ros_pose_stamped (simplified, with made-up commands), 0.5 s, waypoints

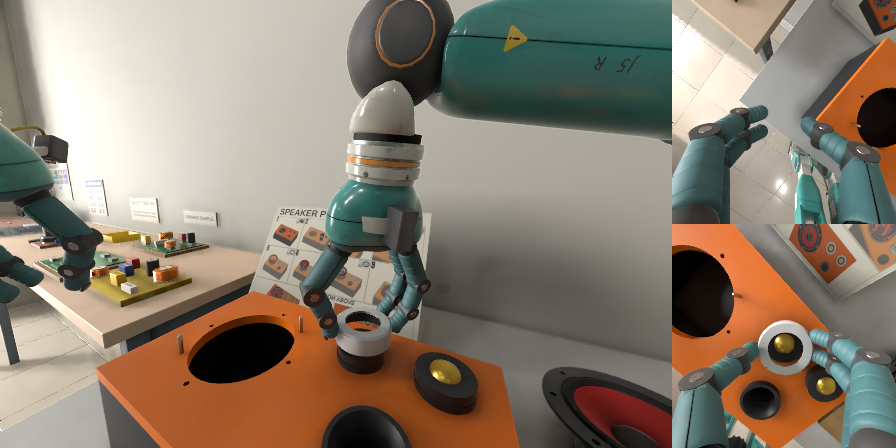R 423 3 159, 19 9 -98, 43 -90 0, 52, tips 0 -34 145, 12 34 146, -12 36 147. L 388 325 205, 29 7 -95, 22 -97 0, 35, tips 0 27 146, 12 -25 147, -12 -25 147. Base. Camera 200 9 294, 98 9 -15, 10 -100 0
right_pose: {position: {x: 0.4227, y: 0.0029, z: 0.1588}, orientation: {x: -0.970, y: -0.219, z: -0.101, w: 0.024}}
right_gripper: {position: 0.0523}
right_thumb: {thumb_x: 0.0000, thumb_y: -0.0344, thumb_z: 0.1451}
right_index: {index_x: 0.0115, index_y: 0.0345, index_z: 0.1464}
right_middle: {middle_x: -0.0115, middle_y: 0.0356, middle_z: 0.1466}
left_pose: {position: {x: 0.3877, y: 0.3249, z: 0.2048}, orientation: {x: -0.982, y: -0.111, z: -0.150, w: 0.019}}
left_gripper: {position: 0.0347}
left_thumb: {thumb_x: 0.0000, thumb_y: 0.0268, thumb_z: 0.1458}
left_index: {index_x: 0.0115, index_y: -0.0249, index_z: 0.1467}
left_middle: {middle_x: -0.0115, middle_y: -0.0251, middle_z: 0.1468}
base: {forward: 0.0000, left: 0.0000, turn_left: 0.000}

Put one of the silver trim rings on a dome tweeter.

right_pose: {position: {x: 0.4217, y: 0.0054, z: 0.1444}, orientation: {x: -0.970, y: -0.219, z: -0.101, w: 0.017}}
right_gripper: {position: 0.0375}
right_thumb: {thumb_x: 0.0000, thumb_y: -0.0195, thumb_z: 0.1418}
right_index: {index_x: 0.0115, index_y: 0.0227, index_z: 0.1444}
right_middle: {middle_x: -0.0115, middle_y: 0.0217, middle_z: 0.1445}
left_pose: {position: {x: 0.3877, y: 0.3251, z: 0.2044}, orientation: {x: -0.982, y: -0.111, z: -0.150, w: 0.019}}
left_gripper: {position: 0.0343}
left_thumb: {thumb_x: 0.0000, thumb_y: 0.0269, thumb_z: 0.1455}
left_index: {index_x: 0.0115, index_y: -0.0256, index_z: 0.1465}
left_middle: {middle_x: -0.0115, middle_y: -0.0254, middle_z: 0.1468}
